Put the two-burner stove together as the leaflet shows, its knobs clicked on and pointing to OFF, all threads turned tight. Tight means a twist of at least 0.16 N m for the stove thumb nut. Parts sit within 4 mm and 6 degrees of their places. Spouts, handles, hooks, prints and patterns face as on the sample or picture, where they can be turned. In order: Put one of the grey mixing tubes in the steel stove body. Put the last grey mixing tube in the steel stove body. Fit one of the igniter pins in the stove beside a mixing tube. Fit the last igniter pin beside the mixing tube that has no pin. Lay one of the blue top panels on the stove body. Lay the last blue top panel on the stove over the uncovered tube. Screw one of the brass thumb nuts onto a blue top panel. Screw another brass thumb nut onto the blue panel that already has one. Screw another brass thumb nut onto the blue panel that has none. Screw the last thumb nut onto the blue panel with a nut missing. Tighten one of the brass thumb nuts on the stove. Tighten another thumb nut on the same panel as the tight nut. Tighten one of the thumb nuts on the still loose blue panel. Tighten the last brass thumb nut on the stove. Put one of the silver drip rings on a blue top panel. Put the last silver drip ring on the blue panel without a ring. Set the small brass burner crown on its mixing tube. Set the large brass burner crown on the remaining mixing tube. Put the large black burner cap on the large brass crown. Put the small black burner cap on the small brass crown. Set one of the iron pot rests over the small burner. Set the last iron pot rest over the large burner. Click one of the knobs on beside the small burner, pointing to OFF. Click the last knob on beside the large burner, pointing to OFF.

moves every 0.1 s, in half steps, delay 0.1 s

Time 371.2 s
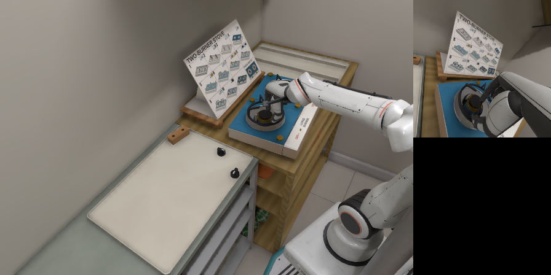C544 R547694480494599515482484597023t522537676i523599678m509564589r485561579l469560572e612616351

hold
R502504500502498500500
R502512498502494498500
R502516498502494498500t502538487
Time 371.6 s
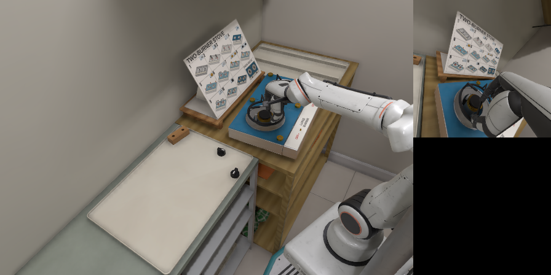C544 R547695480495599515481484597024t525537676i523598678m509564589r485561579l469560572e612616351

R502516500502494498500
R502514500
R502510500
R502506498
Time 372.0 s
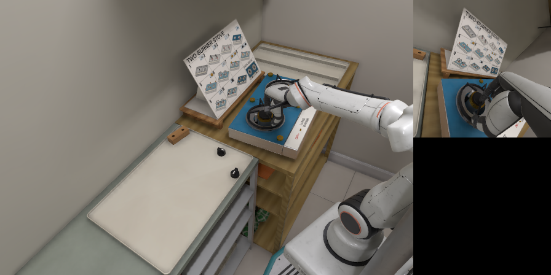C544 R548700480496599515477485596024t524537676i523599678m509564589r485561579l469560572e611616352

R502504498
hold
hold
hold
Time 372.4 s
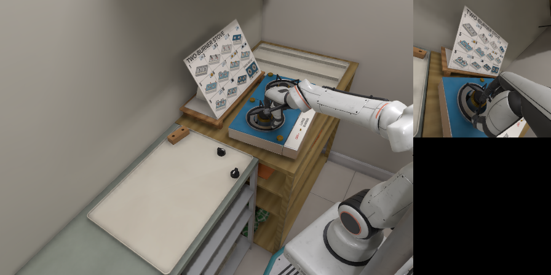C544 R548701480496599515477485596024t524537676i523599678m509564589r485561579l469560572e611615352

hold
R500496500
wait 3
R504496500502496500500
R504494502504494500500
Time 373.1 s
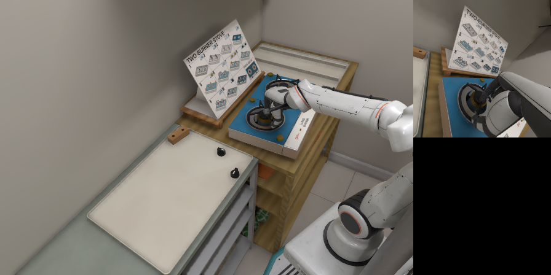C544 R548702480496599515477485596024t524537676i523599678m509564589r485561579l469560572e611615352

R504494502504492502500
R504494502502492502500
hold
hold
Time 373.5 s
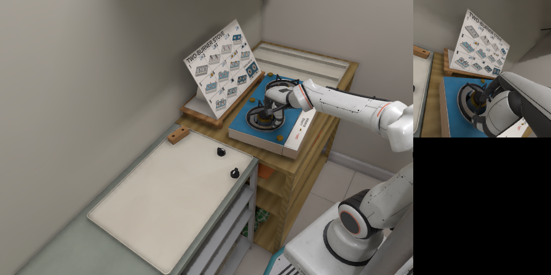C544 R548701480495599516472484595024t524537676i523599678m509564589r485561579l469560572e610616351

hold
R500500500500500500500t501520495i501479494
Rt501500500i500499500
Rt500499500i500501500
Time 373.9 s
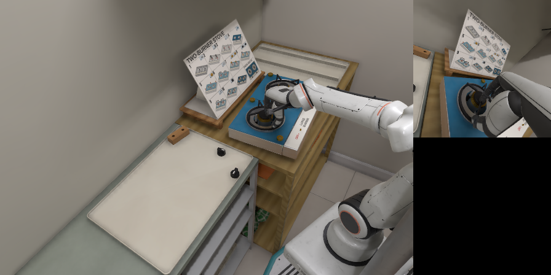C544 R548701480495599515471484594024t524537676i523599678m509564589r485561579l469560572e610615352

Rt500499500i501502500
R502496498t500499500i501502500
Rt500499500i501502500
Rt500498500i500502500
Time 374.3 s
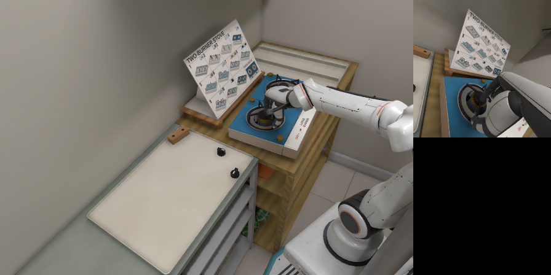C544 R548701480495599515471484594028t524534677i523601678m509564589r485561579l469560572e610615351

Rt500497500i500501500m500499502r500499501l500499501
Rt499497500i499499500m500499507r500498506l501498505
Rt498498500i498499500m500499508r501498505l500498504
R502494500m500500509r501498509l501498508
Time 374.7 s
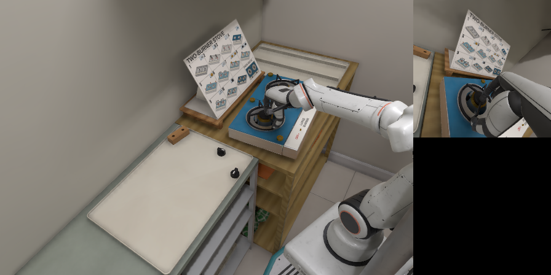C544 R548701480495599515471484594031t524531677i523603678m509564591r485560580l468559572e610616351

R502482500m500499508r501500506l500499505
R500468500t499500500m500500503r499500505l501500504
R500456500m500500503r499500503l501500502
R500456500m500500503r499500503l501500502
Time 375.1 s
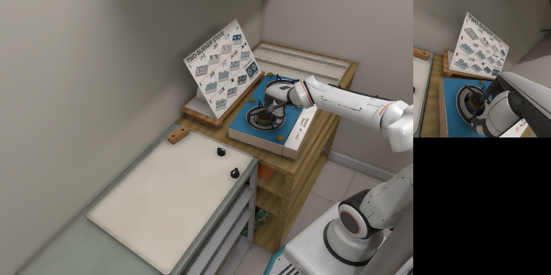C544 R548699480495599515471484594031t522530677i522602678m509562602r487558590l469556581e611616350

R502464500r500500502l500500502
R500478500r500499502l500499502
R500490500
Rl501499501
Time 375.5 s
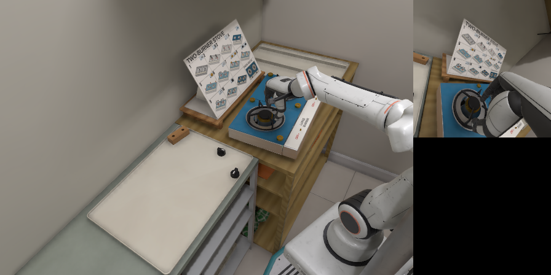C544 R548690480495599515471484594031t521530677i522602678m509562605r486558593l469556584e611616349

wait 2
Rt500499500i500502500m499500501
Rt500489502i501513502m499499515
Rt499473502i503529502m497519549
Rt500466500i508537499m497551565
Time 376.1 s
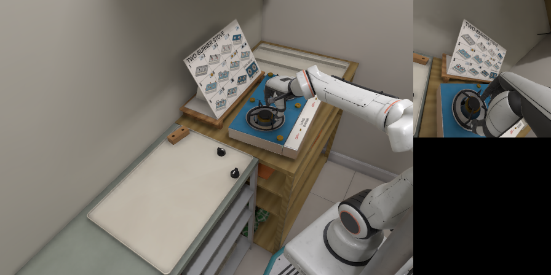C544 R548690480495599515471484594042t521523678i522612680m508561616r486557594l470555584e611616349

Rt500467497m500580551
Rt501479496i508516496m503557521
Rt500490498i505507498m503533502
Rm501515499
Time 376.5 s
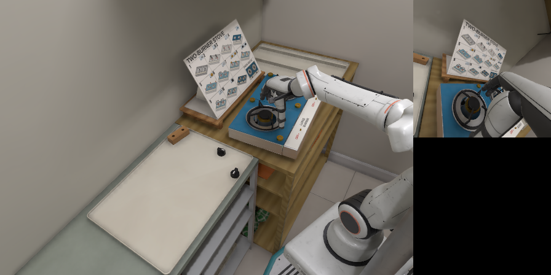C544 R548690480495599515471484594131t521487676i531644678m508634679r486557594l470555584e611616349

hold
hold
R496500496500492500500t500505501i500490501m500491500
R489502491498482500500t500510501i500485501m500487500
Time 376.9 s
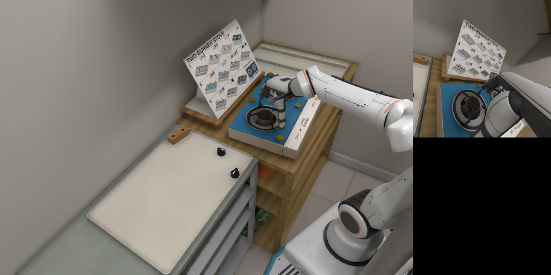C544 R548690480495599515470484594137t521485675i534648677m509649678r486557594l470555584e611616349

R481506485498470498500t500515501i500486500m500487500
R475506484498462498500t500513500i500488500m500488500
R471506482498456500500t500512500i500487500m500488500
R471506480496454500500t500512500i500487500m500488500
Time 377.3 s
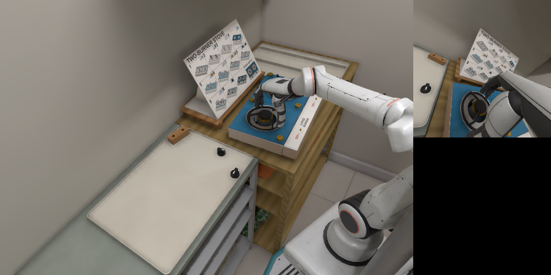C544 R544691477494599512449486585107t521502677i534628678m509631678r486557594l470555584e610616349

R467506480496452500500t500513500i500488500m500488500
R462506478496448500500t500512500i500488500m500488500
R458508479496444498500t500510500i500488500m500488500
R459508481498444498500t500510500i500488500m500488500
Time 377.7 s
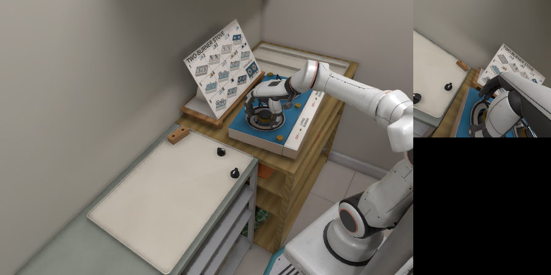C544 R537693472492599508424489564079t521515677i534613678m509617678r486557594l470555584e607615355

R457508483498442500500t500510500i500488500m500488500
R455506485496442498500t500510500i500488500m500488500
R453506487496444498500t500510500i500488500m500488500
R453508487496444498500t500510500i500490500m500488500
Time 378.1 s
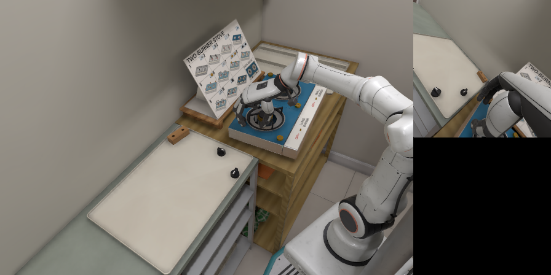C544 R526694468493600503402492521047t521529677i534596678m508599678r486557594l470555584e602613368

R453508489498442498500t500510500i500495500m500494500
R453506491498444496500t500511500i500497500m500495500
R451506491498442496500t500505499i500496499m500497499r500500499
R451508493500442498500t500501500i500499500m500499500r501500500
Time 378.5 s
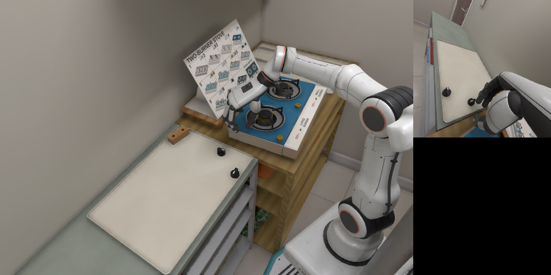C544 R516696465495600500403495478025t521542677i534588678m508589678r486557594l470555584e595614384

R453512493500444498500t500500499r501500500
R453516493500444496500t501514496i499494498m500494498r500500498l500501498
R453524493500444496500t500500501i500501500m500499500r499500500l501500500
R453536491502444496500t500500501i499500500m500499500
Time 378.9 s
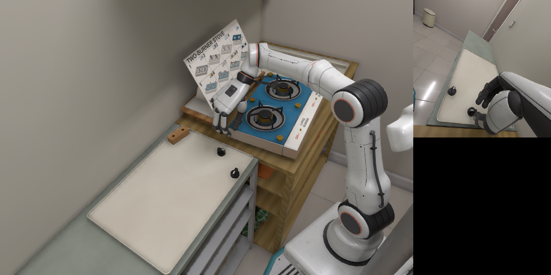C544 R505699464498600499422498438014t522549674i533583677m508586677r486557593l470556583e584620400

R457550493502450498500t501508498i499497499m500496499r500501498l500500498
R466564494500460498500t500500501i501502501m500501501r500500501l500500501
R480568495500474498500t499497501i501503501r500500501l500500501
R492554497500488500500
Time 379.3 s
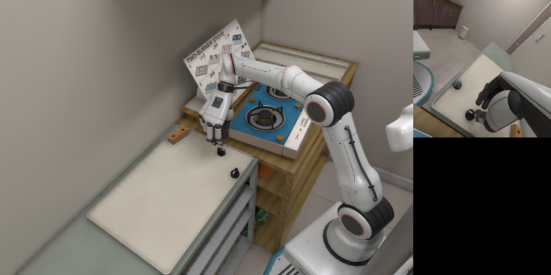C544 R496711463501600500448500415014t522550676i533585678m509585677r486557593l470555584e571629411

R500530498500496502500
R502510500t500499500
hold
R502498500
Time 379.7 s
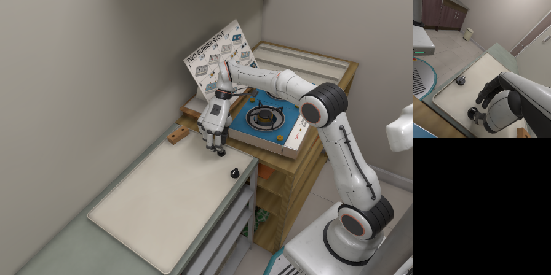C544 R495718463500600500451500413021t521545676i534587678m509587678r486557594l470555585e568631413

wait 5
R502508500
R504516500
R504520498
R502516498
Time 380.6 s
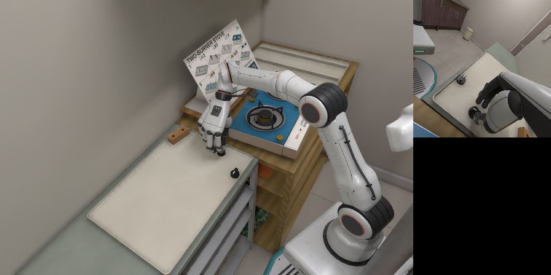C544 R496720463500600500451500413021t521545676i534587678m509587678r486557594l470555585e568632414

R502516500
R502514500
hold
R502500498502502500500
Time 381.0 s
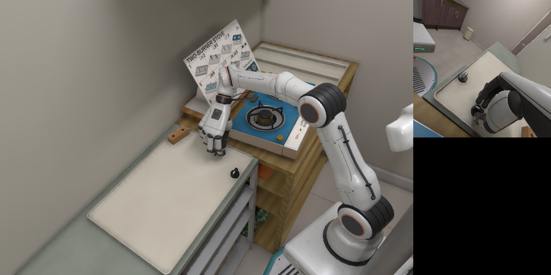C544 R496723463500600500451500413021t521545676i534587678m509587678r486557594l470555585e568632414

hold
hold
Rt500502500i500497500m500497500
R502498500t500505500i500495500m500495500
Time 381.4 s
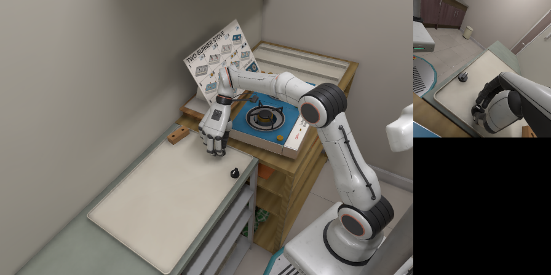C544 R496724463500600501450501413021t521545676i534587678m509587678r486557594l470555585e568632414

Ri500495500m500495500
Rt500504500i500495500m500495500
Rt500505498i500498499m500497498
Rt502517494i498493497m500491495r500501497l501501497
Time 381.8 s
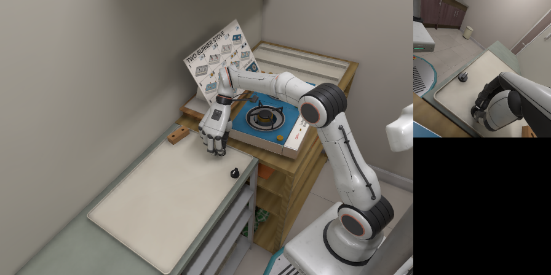C544 R496724463500600501450501413012t521549677i534582678m509583679r486557594l470555585e568632414

Rt503529488i497487494m499486492r500500496l501501496
Rt504533487i497485494m499482491r500500496
Rm499481491r500500496l501501496
Ri498485495r500500496
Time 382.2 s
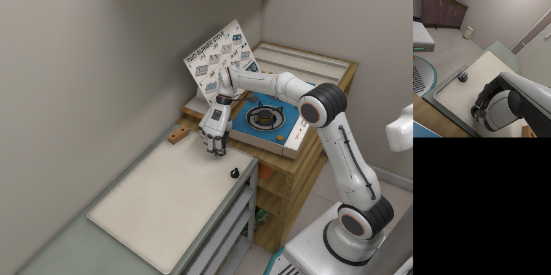C544 R496724463500600501450501413009t521551676i533580677m508583678r486557590l470556581e568632414

R502500500t504533486r500501496l500501497
Ri497485494r500501496l500501497
hold
Rt504534486m499480490r500501496l500501497
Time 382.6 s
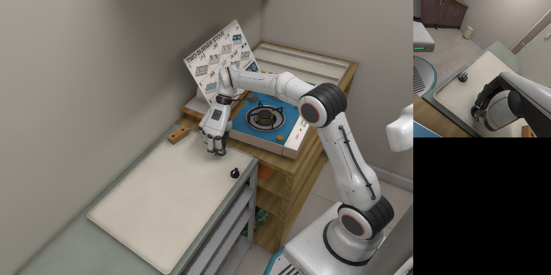C544 R496724463500600501450501413009t521552676i534579677m509583678r486558585l470558577e568632414

hold
R502498498t505532487i498487495m498481491r499501497l500501497
R502484498m498482491r499502498
R502466498t505531488
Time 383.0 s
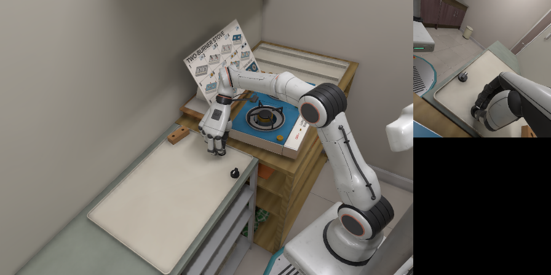C544 R496724463500600501450501413009t520552676i533579677m509584679r486559581l469559573e568632414

R504438502t503527489i497488495m500489495r500502498
R512416503500504500500t502520493i498491497m500493497
R531402512500512500500i498491496
R553402520498520500500t503523491i498489495m499491495
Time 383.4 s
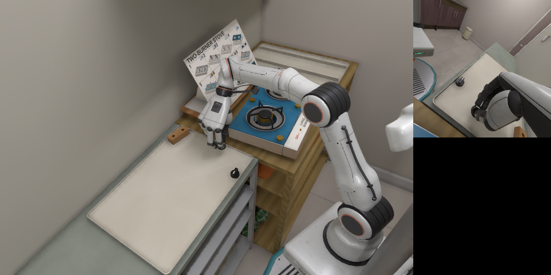C544 R497711463500600501449501414007t521552676i533580677m509581677r486561579l469559572e570630412

R578420531498528500500t503526490i497487495m499489495
R597442538500536500500t503530488i497485494m499487494
R609468543500542498500t504534485i497483493m499485493
R613484544500542498500i497482493r499500500
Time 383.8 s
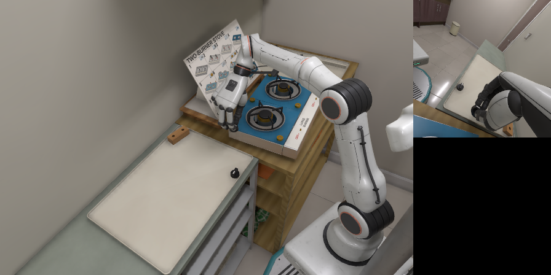C544 R509695468499600501435500424007t521553676i533580677m509581677r486561579l469559572e581623406

R611494547500542500500t504535485i497481493m499484493
R614496548500544498500t504534485i496482493
R614498550500544498500
R612498553500544498500t503531487i496484493m499487494
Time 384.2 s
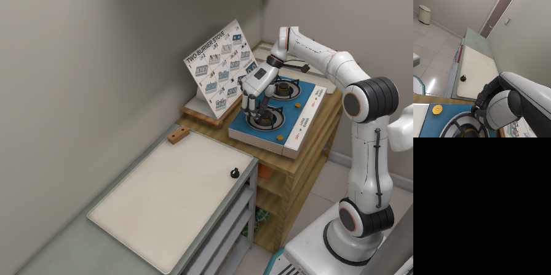C544 R537692480499600500412500453007t521552676i534579677m509581677r485561579l469559572e592619401

R610498555502542498500t503529489i497485494m499488495
R608498557502542498500t503528489m499489495
R606498561502544498500t502527490i498486495
R605498565502544498500t502526491m499490496
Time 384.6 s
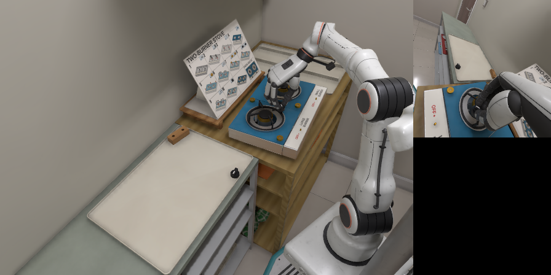C544 R558692491499600500402499480007t521552676i533580677m510581678r485561579l469559572e599618400

R601498565502542498500t502525491i498487495
R601498569502544498500m499491496
R599504572502544496500t502523491i497488495
R595508570502542496500t502522492i498489495m499491496
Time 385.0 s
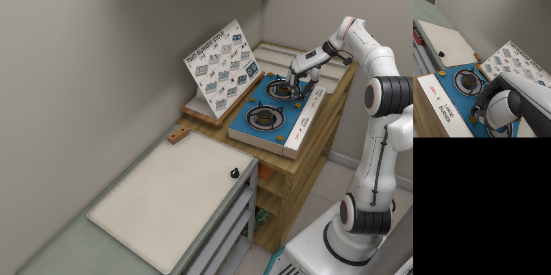C544 R584691507499600499402499518007t521552676i534579678m509581678r485561579l469559572e605620404

R582516561504536498500t502521492m499492496
R567522550504530498500t502522492m499491496
R540526531504518498500t502524491i497487496m499490496
R519526515504508498500t502527489i497486495m499489495
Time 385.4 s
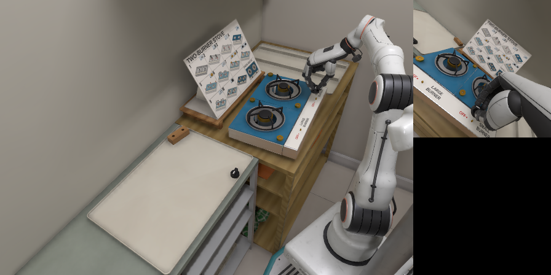C544 R602695521499600499411500545007t521552676i534579677m509581678r485561579l469559572e611623411

R506516504
Rt502524491i497487495m499490496
R498498498t502518494i498490496m500493497r500501499
hold
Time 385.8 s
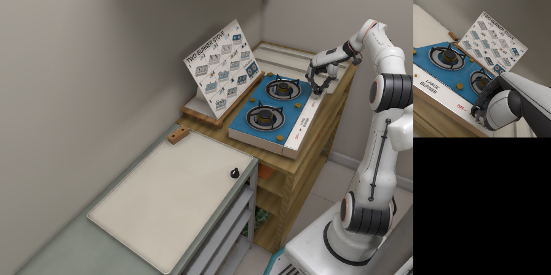C544 R605699523500600500412500548007t520552676i534579678m509581678r485561579l469559572e611624411

Rt502517494m500494497
Ri498491497m499494498
R498498498
hold
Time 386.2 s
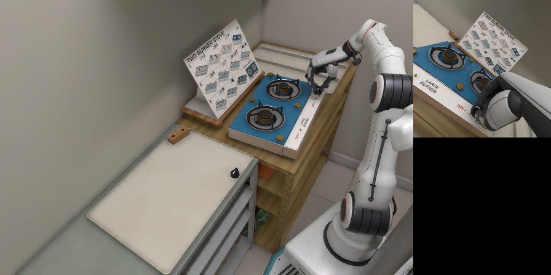C544 R605698523500600500412500548007t520552676i534579677m509582678r485561579l469559572e611624411

R498498496
hold
hold
hold
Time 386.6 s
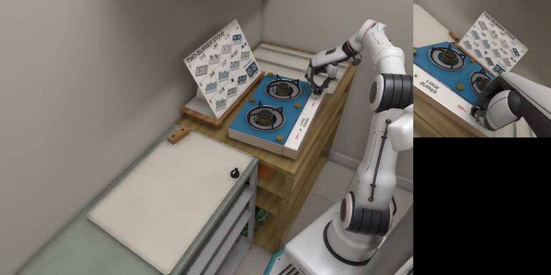C544 R605698523500600500412500548008t520552676i534579678m509582678r485561579l469559572e611624411

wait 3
R500506498502504502500
R502516496504508502500
R502522494508508503500i498490496
R501522492510508503500t502519493i497489495m500493497
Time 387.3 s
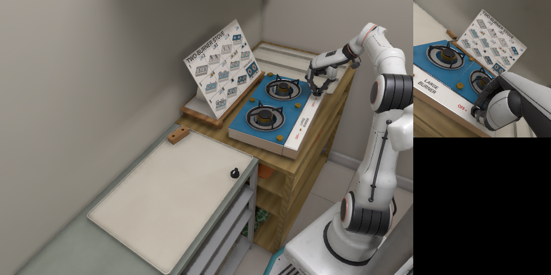C544 R605701523499600502414498551008t520552676i534579678m509582678r485561579l469559572e611623410

R502522494506506504500t502517494i498490496m500494497
R500518496504504502500t502519493i498489496m500493497
R500516498t502520493
R498512498
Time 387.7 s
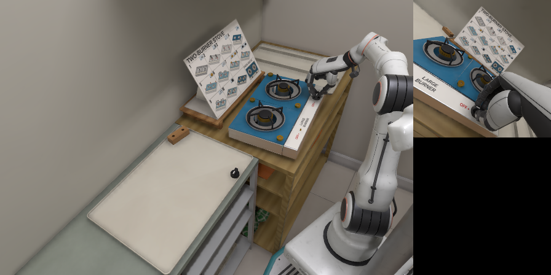C544 R605706522497600507416494554008t520552676i533579677m509582678r485561579l469559572e611621406

R500506498
hold
hold
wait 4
R500504498
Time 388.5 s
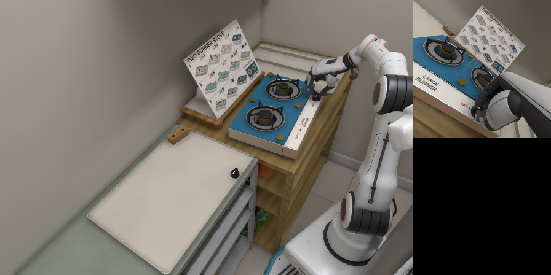C544 R605707522497600507416494554008t520552676i534579677m509582678r485561579l469559572e611621406

R500510498
R500514498
R500522498t503523492i497488495m499492497
R500528498t503526490i497486494m499491496
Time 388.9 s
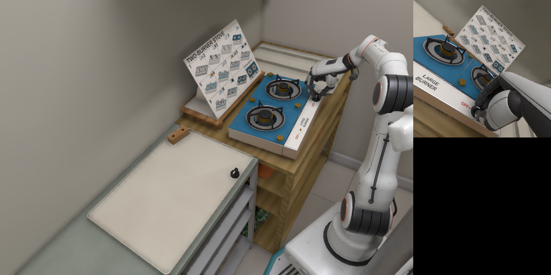C544 R605708522497600508416494554008t520552676i533579677m509582678r485561579l469559572e611621407

R500532500t505529489i497487495m499485493
R500536500t505530488
R500538500t505531488i497486495m499484493
Rm498485493
hold
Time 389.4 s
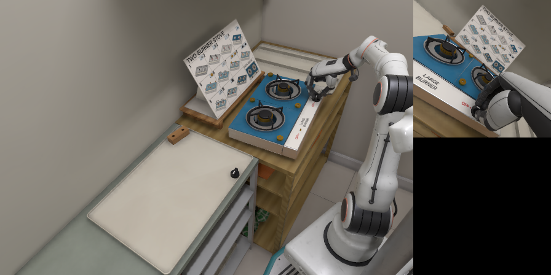C544 R605708522498600508416494554007t520552676i533579677m509581677r485561579l469559572e611621407

R500526500
R500516500t505529489i498487495
R500508500
R500500500
R500496500
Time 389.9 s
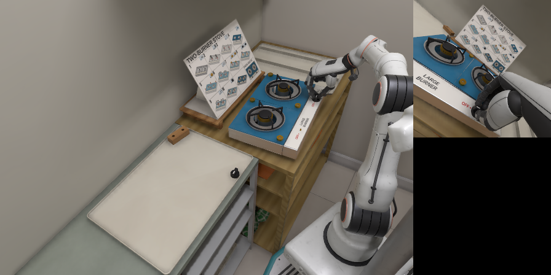C544 R605708522498600507416494554007t520552676i533579677m508581677r485561579l469559572e611622407

R500492500t505528489i497488495m500486493
hold
hold
Rt502514496i499494498m499493497
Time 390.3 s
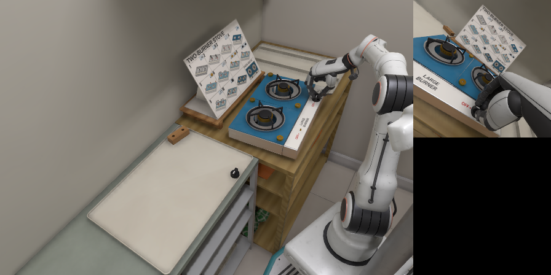C544 R605708522498600506416495554007t520552676i533579677m509581677r485561579l469559572e611622407

Rt499500500i501500500m499500500l500500501
Rt500499500i500501500m499501500l500500501
Rt500499500i500502500m500502500l501500500
Rt500499499i500502499m500502499l501500500
Rt500498500i500503500m500502500
